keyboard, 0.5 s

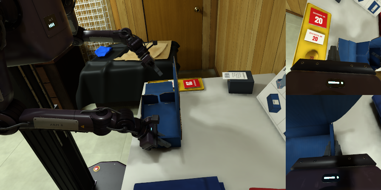R 9 571 526, 65 75 13, -6 22 -97, 9. L 23 485 947, 55 76 -35, -7 -38 -92, 0. Base. Camera 1405, -8 54 84, 99 15 0

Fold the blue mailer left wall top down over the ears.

R> d1 x5 L> d5 f38 s31
